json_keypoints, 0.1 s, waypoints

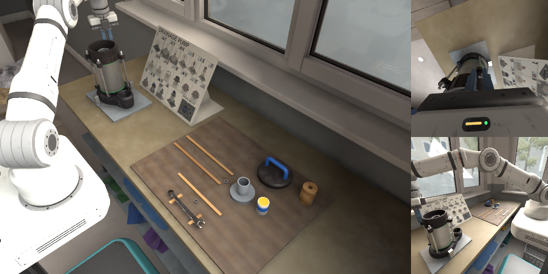R 542 550 238, 0 1 -100, 97 -24 0, 13. Base. Camera 45 -650 809, 49 55 -68, 74 -67 -1
{"arm": {"points": [542.2, 549.3, 357.6, 526.2, 554.1, 237.6, 558.5, 546.2, 237.6]}, "base": [0.0, 0.0, 0.000]}

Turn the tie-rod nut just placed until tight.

{"arm": {"points": [542.8, 549.2, 357.5, 531.4, 556.4, 237.6, 554.9, 543.5, 237.5]}, "base": [-0.4, 0.0, 0.000]}
